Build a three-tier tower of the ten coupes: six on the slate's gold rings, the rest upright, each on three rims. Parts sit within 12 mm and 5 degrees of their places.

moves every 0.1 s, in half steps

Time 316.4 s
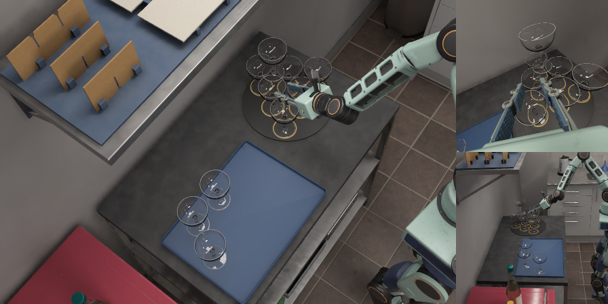C561 R512859492449557564578500562040e609756454

R477502398499488498500
R470508398499488498500
R469514400499488498500
R467522404500488500500
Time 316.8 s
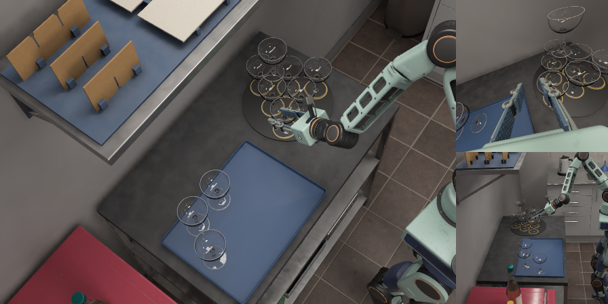C561 R506861470444558559572500569040e602755450

R466530407500488500500
R466538409500488500500
R466544412499488498500
R466548412497488500500
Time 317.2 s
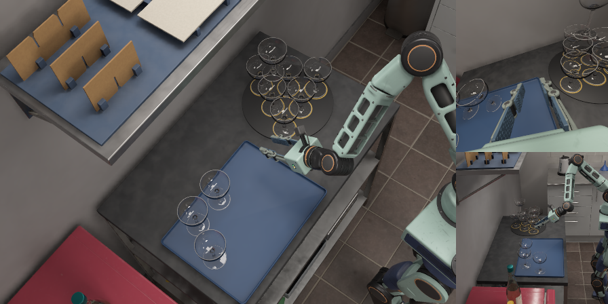C561 R498870450439558554566500575040e588763450

R465550415498488501500
R464552416500488500500
R462552418500488500500
R459548420500486500500
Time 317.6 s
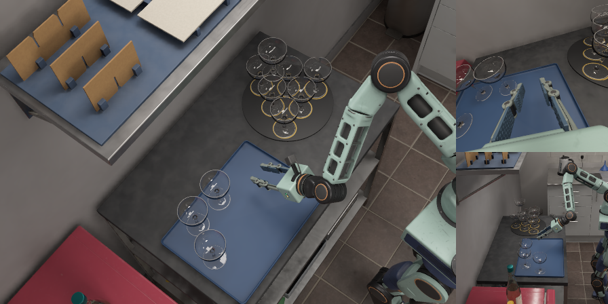C561 R490881431434558548559500581040e572775447

R457548424500486500500
R457538437498488501500
R461528452497490500500
R470516473500492500500
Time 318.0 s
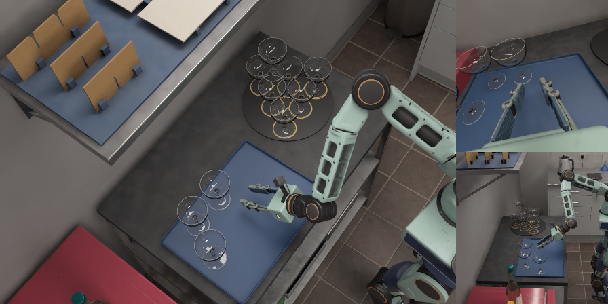C561 R481889419430558542552500585040e561784442

R480508485500494500500
R491502492
hold
hold
hold
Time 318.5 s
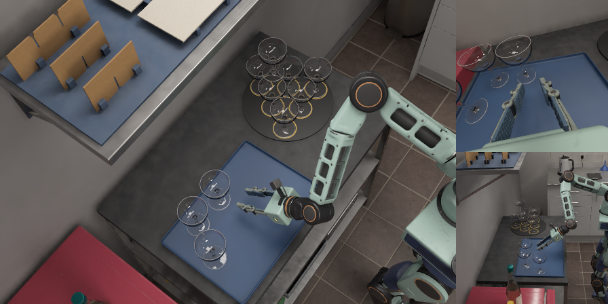C561 R479890417430558541550500586040e560786441

R488504502
R475508504
R455514508
R439518513
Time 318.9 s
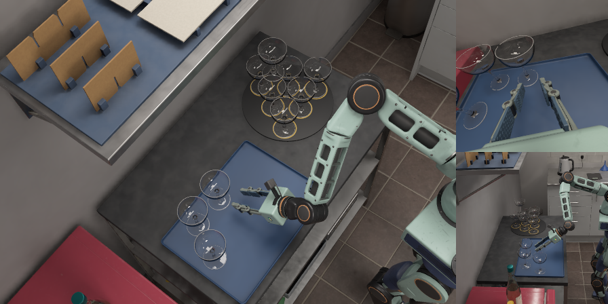C561 R474891418430558541551500586040e558788440

R431522519
R433522522
R445518521
R458514518498500501479
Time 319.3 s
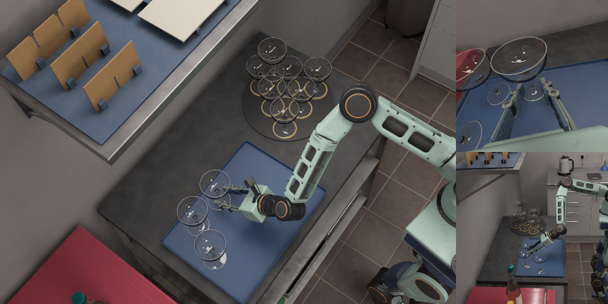C561 R460896423430558541551500586040e555795439

R473510514
R483504508
R493502503
hold
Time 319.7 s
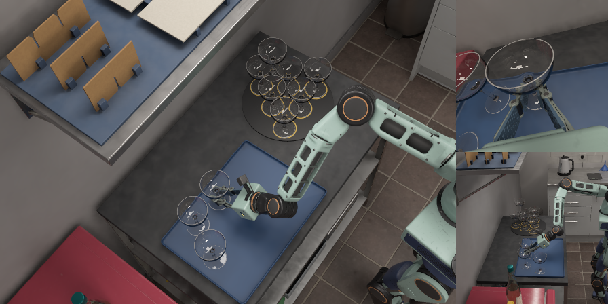C561 R456897425430558541551500586019e554797439

hold
R500498500500500500488
hold
R500500500
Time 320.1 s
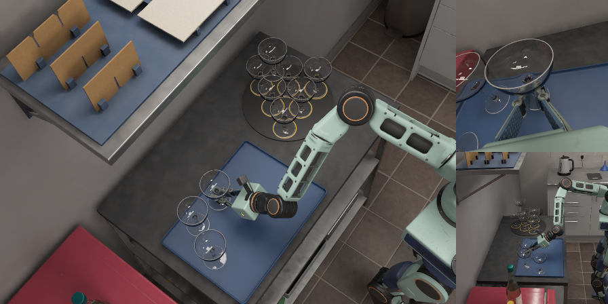C561 R456897425430558541551500586009e554797439

hold
R500500500500500500497
hold
hold
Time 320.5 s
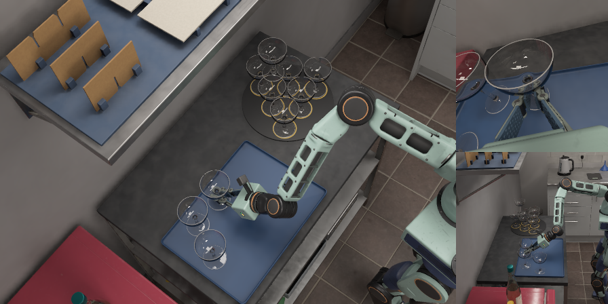C561 R456897425430558541551500586008e554797439

R500488500
R501474502
R509450508501504502500
R519432518500510500500
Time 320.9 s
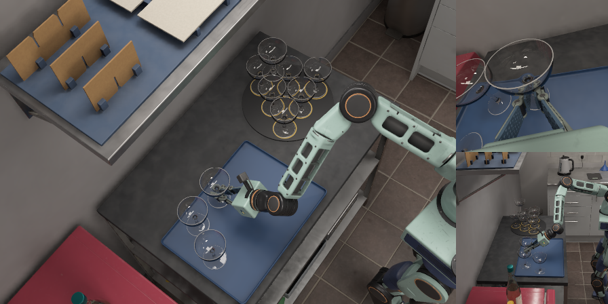C561 R456894425430558541551500586008e556793439

R533424532500512500500
R547426547500512500500
R558432556500512500500e555438528
R564440561502512499500
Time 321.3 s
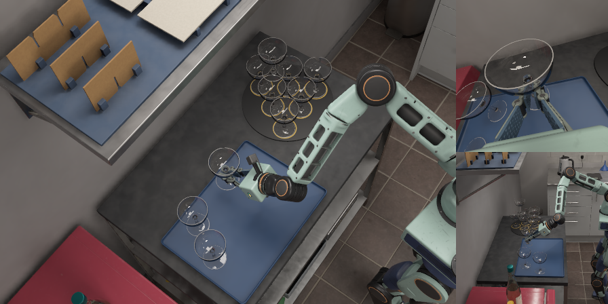C561 R466876435434558548559501581008e565779443

R567446564502512499500
R567452567500512500500
R567454567500512500500
R569458567500512500500
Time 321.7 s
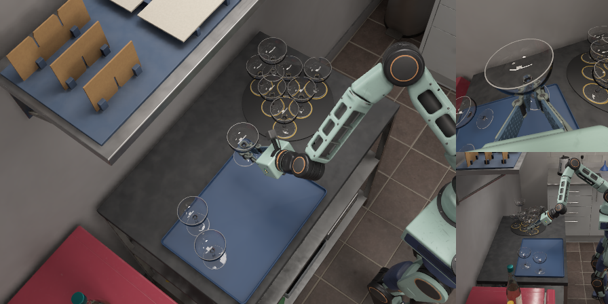C561 R481865449438558553566500575008e580766447

R571460569500512500500
R570464572502512499500
R571470573502512499500
R570476572500512500500e567468500
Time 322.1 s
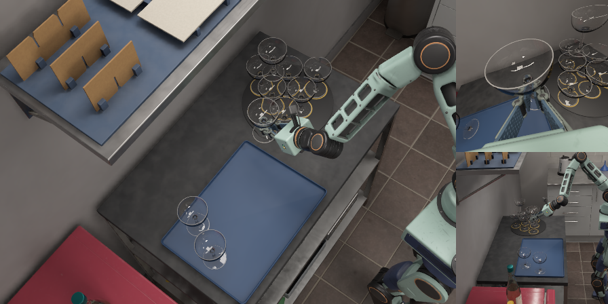C561 R496857465443558558572500570008e595755447

R573480575500512500500e565474502
R571486576500512500500e560476498
R570492577500512500500
R568498579502512499500
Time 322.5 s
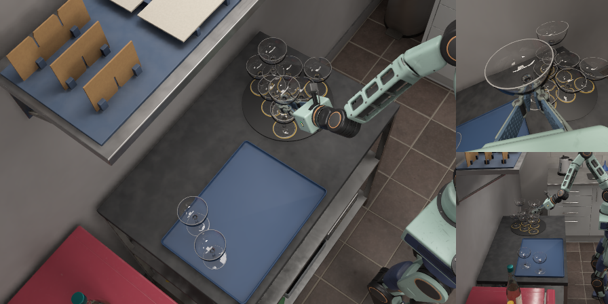C561 R512854481448558563578501563008e609750447

R565500584502512499500
R559502586500512500500
R554506590500512500500
R547508588500510500500
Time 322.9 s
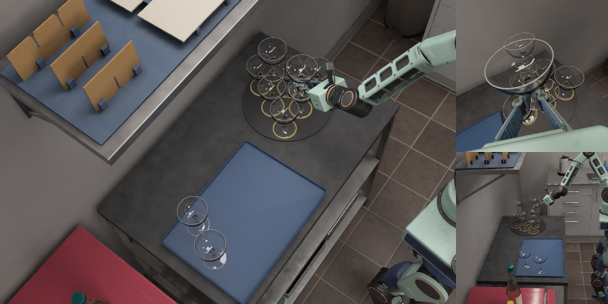C561 R526854500454558567583500556008e618750449

R534508578500508500500
R524508562502508499500
R514506543502506499500
R507504525
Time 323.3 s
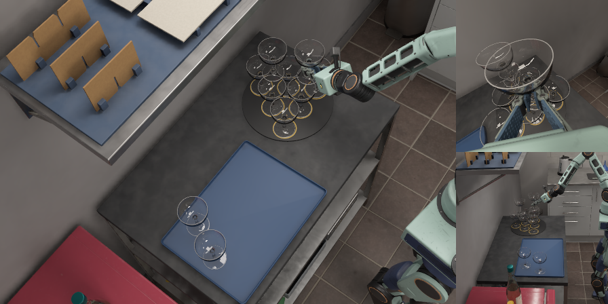C561 R531856515458558570586500552008e621752452

R503500510501502502500
hold
hold
hold
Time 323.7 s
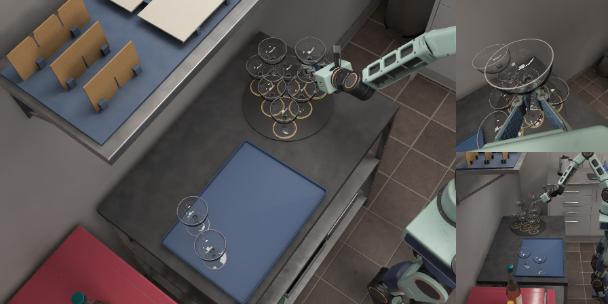C561 R532856516458558570586500551008e621753453

R497502505
R492508512
R487514518
R482518522
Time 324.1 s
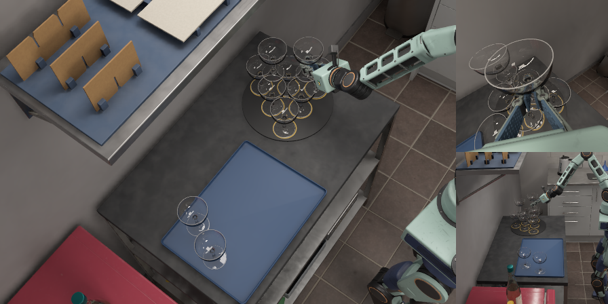C561 R530858519458558570586500551008e620755456

R485522520
R491522515
R495520507
R497514502
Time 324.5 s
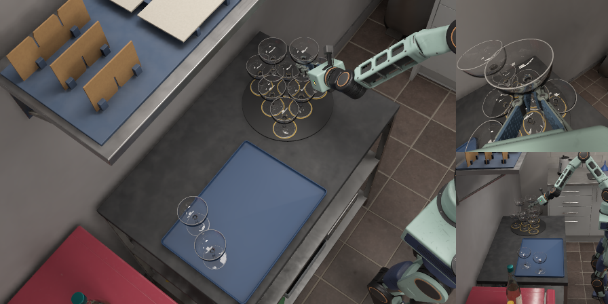C561 R528863522459558570586500551008e618760460

R498510501
R500506500
hold
R502502499
hold
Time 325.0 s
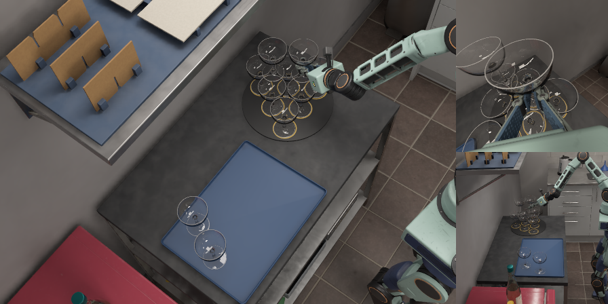C561 R528865522458558570586500551008e617762461

hold
R500502500499500498511
hold
hold
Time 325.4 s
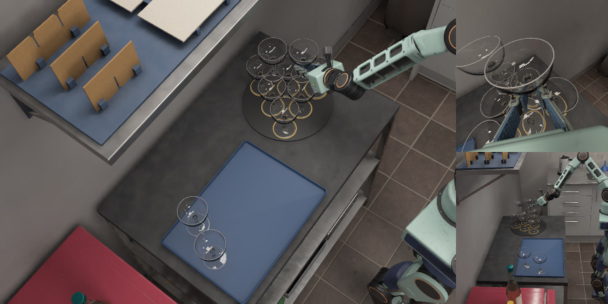C561 R528865522459558570586500551019e617762461

R500500500
R503498495501500502521
R510496484
R521490465
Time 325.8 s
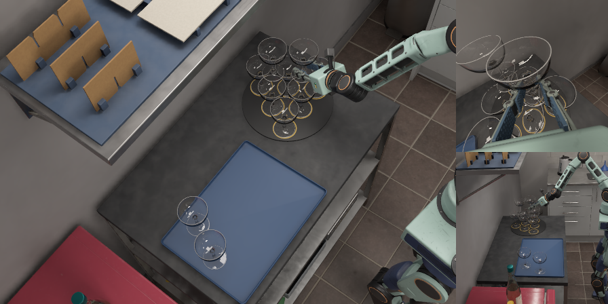C561 R529864520458558570586500551040e618761461

R533484445
R535482426500498500500e522466467
R528484411499496498500e518466465
R508490401499492498500e501470469
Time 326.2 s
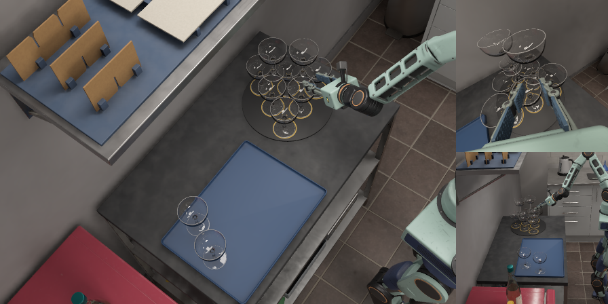C561 R536861502457558569585500553040e623754454

R487498398500490500500e481482477
R472506397500492500500e464494487
R462510398499492498500
R457514401499490498500
